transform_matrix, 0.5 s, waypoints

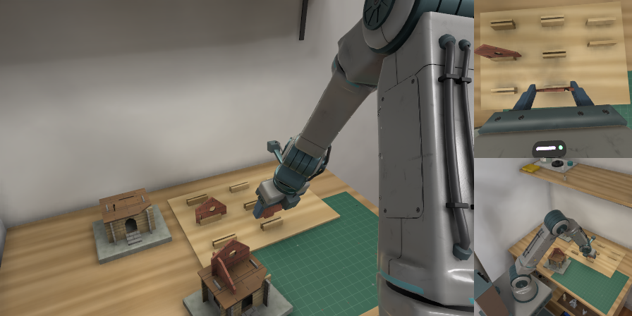R 560 -154 68, 42 2 -90, 6 -100 0, 69. Base. Camera 23 202 592, 77 -38 -51, -43 -90 1
matrix: 0.903 0.060 0.425 0.560 0.055 -0.998 0.023 -0.154 0.426 0.002 -0.905 0.068; gripper: 0.069
base: 0.000 0.000 0.000

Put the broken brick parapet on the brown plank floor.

matrix: 0.710 0.622 0.331 0.618 0.564 -0.783 0.263 -0.012 0.422 0.000 -0.907 0.132; gripper: 0.056
